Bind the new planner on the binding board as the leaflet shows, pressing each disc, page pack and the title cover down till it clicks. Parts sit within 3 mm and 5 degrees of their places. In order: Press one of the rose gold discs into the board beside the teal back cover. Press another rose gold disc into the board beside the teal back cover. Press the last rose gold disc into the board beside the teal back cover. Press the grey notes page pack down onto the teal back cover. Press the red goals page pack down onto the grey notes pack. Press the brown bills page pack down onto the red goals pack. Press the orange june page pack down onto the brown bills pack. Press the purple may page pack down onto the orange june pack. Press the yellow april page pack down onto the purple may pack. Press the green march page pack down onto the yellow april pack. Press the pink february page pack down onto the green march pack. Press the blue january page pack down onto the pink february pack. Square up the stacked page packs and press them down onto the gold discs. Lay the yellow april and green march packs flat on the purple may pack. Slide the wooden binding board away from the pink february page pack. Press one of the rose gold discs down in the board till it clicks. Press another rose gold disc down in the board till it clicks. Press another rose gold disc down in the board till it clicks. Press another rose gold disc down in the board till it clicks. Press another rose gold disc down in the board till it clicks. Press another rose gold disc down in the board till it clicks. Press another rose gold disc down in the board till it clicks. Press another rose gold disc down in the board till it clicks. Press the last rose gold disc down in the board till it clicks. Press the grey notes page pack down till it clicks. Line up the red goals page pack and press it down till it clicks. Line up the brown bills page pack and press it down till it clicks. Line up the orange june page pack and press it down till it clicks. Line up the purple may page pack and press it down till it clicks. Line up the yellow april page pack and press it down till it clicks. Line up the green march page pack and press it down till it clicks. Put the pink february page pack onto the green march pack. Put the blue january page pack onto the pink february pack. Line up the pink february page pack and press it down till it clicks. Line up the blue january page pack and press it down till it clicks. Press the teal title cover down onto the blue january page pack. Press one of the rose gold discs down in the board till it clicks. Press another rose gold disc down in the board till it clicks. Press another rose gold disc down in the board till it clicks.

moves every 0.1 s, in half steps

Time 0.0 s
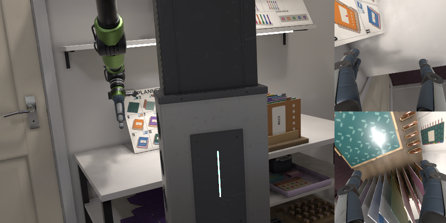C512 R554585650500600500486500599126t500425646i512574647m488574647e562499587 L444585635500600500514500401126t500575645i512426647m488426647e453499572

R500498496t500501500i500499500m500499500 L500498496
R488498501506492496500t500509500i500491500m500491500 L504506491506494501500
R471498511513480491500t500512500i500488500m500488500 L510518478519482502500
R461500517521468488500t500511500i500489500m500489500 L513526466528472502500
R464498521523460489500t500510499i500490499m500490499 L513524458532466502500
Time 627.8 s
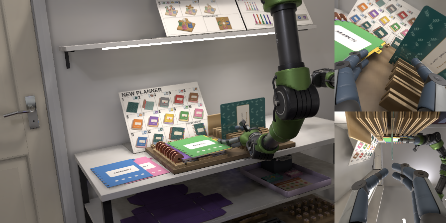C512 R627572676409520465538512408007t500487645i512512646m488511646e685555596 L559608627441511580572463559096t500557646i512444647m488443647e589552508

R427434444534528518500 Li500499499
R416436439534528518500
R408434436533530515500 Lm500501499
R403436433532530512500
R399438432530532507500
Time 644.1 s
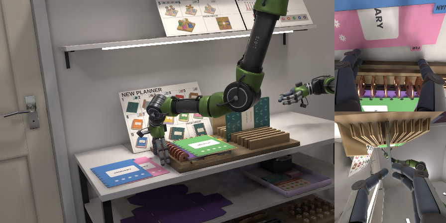C512 R632585679414521453547499412007t500487645i512512647m488511646e685553606 L485621613504600501469500595126t500573646i512429647m488429647e561551550

L532498506
L531500505501498498500
L532498506
L532498506t500500499
L532498506
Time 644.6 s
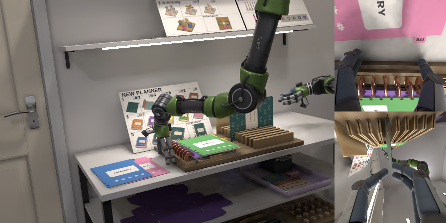C512 R632585679414521453547499412007t500487645i512512647m488511646e685553606 L489621614504600501468500595126t500573646i512429647m488429646e565553549

L532498506501498498500
L532498506m500499500
L532498506
L532498506500498500500m500499500
Lt500501500
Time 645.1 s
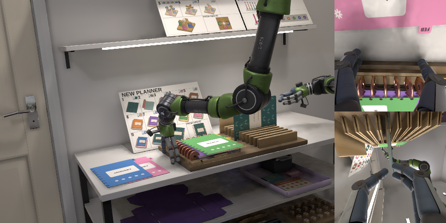C512 R632585679414521453547499412007t500487645i512512647m488511646e685553606 L494621615504600501467500594126t500572645i512429647m488428646e568553548

hold
L504498500m500499500
L495496496t500501500
L486486491
L479474488
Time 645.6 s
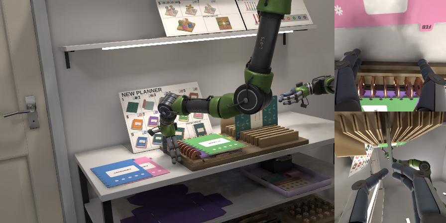C512 R632585679414521453547499412007t500487645i512512647m488511646e685553606 L495620615504600501467500594126t500573645i512429647m488428646e568553548

L477456487t500499500m500501500
L480440486501500498500
L484418473504498491500
L484406458507494481500
L488412448509492476500
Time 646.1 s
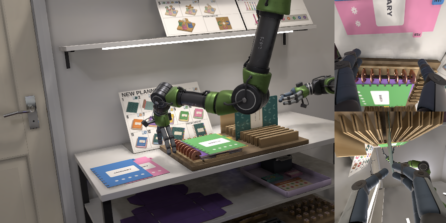C512 R632585679414521453547499412007t500487645i512512647m488511646e685553606 L490607610508600503465500594126t500572645i512429647m488429647e566553547

L492430450509492476500
L496458465506496483500
hold
hold
hold
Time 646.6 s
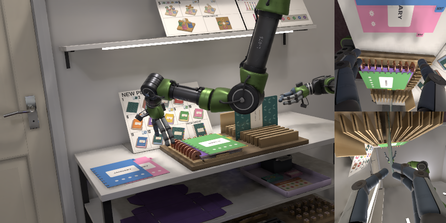C512 R632585679414521453547499412007t500487645i512512647m488511646e685553606 L489598604519598508462500593126t500572645i512429647m488429647e563552546

hold
hold
L507500519500500504500
L512504541498500510500
L522510572494500517500
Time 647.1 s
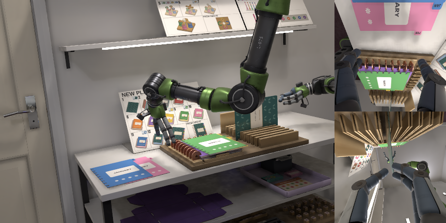C512 R632585679414521453547499412007t500487645i512512647m488511646e685553606 L490598608516598507462500593126t500572645i512429647m488429647e563553547

L526514591493500521500
L531516605492500523500
L532516603492500523500
L533516581494500517500
L534518555497502512500
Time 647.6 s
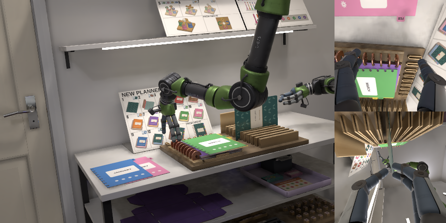C512 R632585679414521453547499412007t500487645i512512647m488511646e685553606 L496602628502600500463500593126t500572645i512429647m488429647e566552553

L530516529
L525514514
L515508505
hold
hold
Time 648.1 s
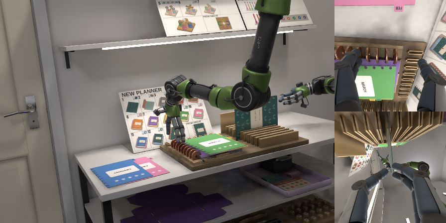C512 R632585679414521453547499412007t500487645i512512647m488511646e685553606 L500604631500600500463500593126t500572645i512429647m488429647e568552553

hold
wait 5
L501506498
L499514497499498502500
L499520497
L501520498
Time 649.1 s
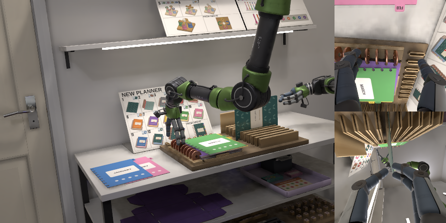C512 R632585679414521453547499412007t500487645i512512647m488511646e685553606 L500607631499600500463500593126t500572645i512429647m488429647e568553553

L502514496
L503508495
L503502493
hold
L503498493
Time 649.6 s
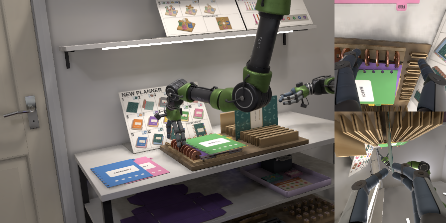C512 R632585679414521453547499412007t500487645i512512647m488511646e685553606 L500609630499600500463500593126t500572645i512429647m488429647e568553552

hold
L503498495
hold
hold
hold
